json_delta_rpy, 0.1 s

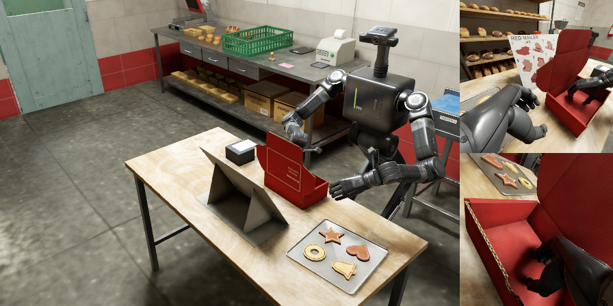R 559 -19 838, 0 0 -100, 90 44 0, 41, tips 15 18 124, 21 74 125, 4 74 125, -13 75 121, -27 77 110. L 566 235 963, -17 -62 -77, -94 34 -7, 41, tips 16 -19 124, 21 -75 125, 4 -75 125, -12 -75 122, -27 -77 109. Base. Camera 1663 978 1879, -52 -69 -50, -79 61 -4

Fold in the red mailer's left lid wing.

{"right": {"grip": 0.42, "index": {"index_x": -1.0, "index_y": 0.4, "index_z": -0.1}}, "left": {"position": {"x": 8.7, "y": 0.5, "z": 1.7}, "rotation": {"roll": -1.2, "pitch": 1.6, "yaw": 3.2}, "grip": 0.42}}
